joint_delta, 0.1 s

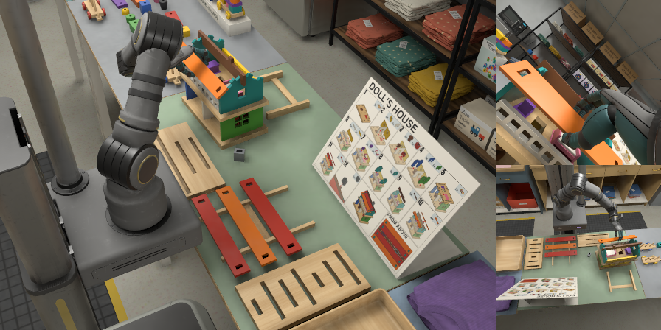R joints -32 35 45 115 -110 81 134, 368 377 208, 58 4 -81, 81 6 58, 37, tips 12 14 104, 20 63 105, 5 64 105. Torso joints 578. Base. Camera -86 -856 1103, 32 64 -70, 90 -44 0

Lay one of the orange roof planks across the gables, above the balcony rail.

R497506496495497505502485t502512498i499494499m500494499 B500500500
